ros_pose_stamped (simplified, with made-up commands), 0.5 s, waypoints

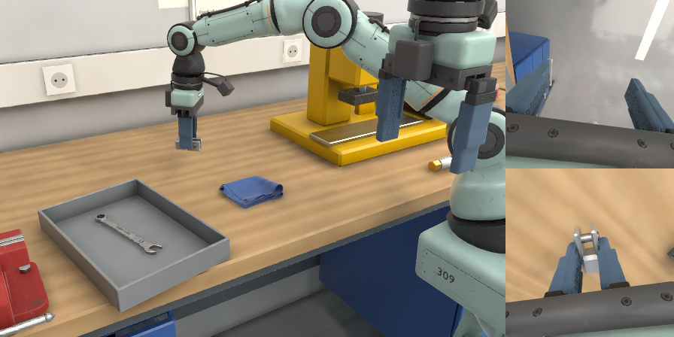R 312 -648 75, 4 -3 -100, 63 78 0, 24. L 295 -36 273, 0 0 -100, 0 100 0, 94. Camera 712 291 470, -47 -78 -42, -86 52 0
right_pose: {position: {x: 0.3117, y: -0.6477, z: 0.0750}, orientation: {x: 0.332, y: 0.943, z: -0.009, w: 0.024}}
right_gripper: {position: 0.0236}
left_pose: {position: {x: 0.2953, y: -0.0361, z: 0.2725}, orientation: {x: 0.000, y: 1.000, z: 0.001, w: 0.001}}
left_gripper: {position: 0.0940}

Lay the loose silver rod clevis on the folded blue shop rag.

right_pose: {position: {x: 0.2923, y: -0.5676, z: 0.0736}, orientation: {x: 0.029, y: 0.999, z: -0.002, w: 0.027}}
right_gripper: {position: 0.0000}
left_pose: {position: {x: 0.2951, y: -0.0359, z: 0.2725}, orientation: {x: 0.000, y: 1.000, z: 0.001, w: 0.001}}
